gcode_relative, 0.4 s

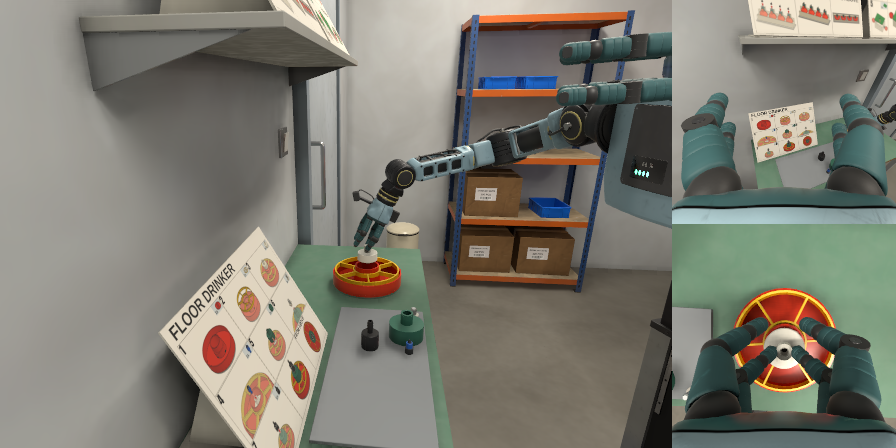R 474 -554 131, 42 -13 -90, -29 -96 0, 31, tips 19 -24 131, 19 24 131, -19 15 132, -19 -15 132. L 477 150 567, 76 -65 -7, -65 -76 1, 112, tips 19 66 131, 19 -66 131, -19 -66 131, -19 66 131. Base. Camera 814 531 560, -22 -92 -31, -97 24 -1

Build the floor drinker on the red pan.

T1 G91 G1 X0.6 Y-0.6 Z-12.4 A0.0 B0.0 C0.0 S31.5
